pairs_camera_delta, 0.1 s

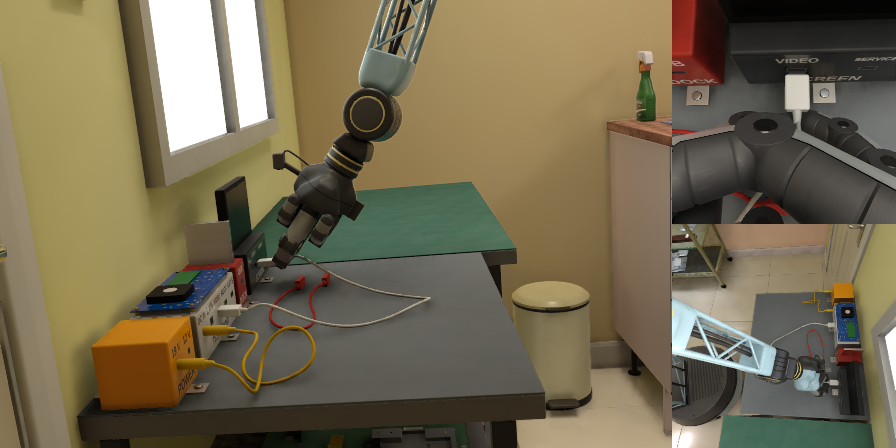R -87 59 1177, -52 83 21, 15 -16 98, 4, tips 0 -4 166, 30 -54 60, 0 23 177, -30 -55 59. Camera 1126, -10 -98 -20

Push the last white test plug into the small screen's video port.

position x=-4 y=+0 z=+1 rotation rx=+0.0 ry=+0.0 rz=+0.0 grip=-1 thumb thumb_x=+0 thumb_y=+0 thumb_z=+0 index index_x=+0 index_y=+1 index_z=+0 middle middle_x=+0 middle_y=-1 middle_z=+2 ring ring_x=+0 ring_y=+0 ring_z=-1
